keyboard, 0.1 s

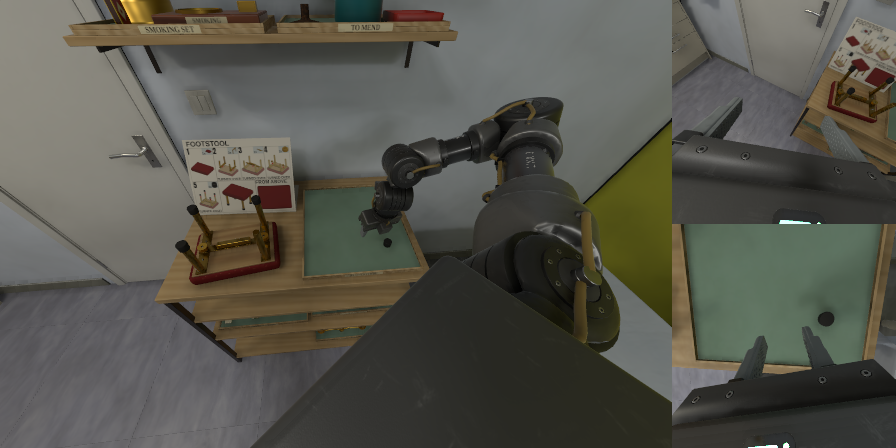R 115 540 489, -12 94 31, 94 1 33, 50. L -574 222 -19, -39 59 71, 90 9 42, 110. Base. Head -41 46. Camera 1488, 0 72 69, 100 0 0

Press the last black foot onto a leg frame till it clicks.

R> d18 f10 w3 e1
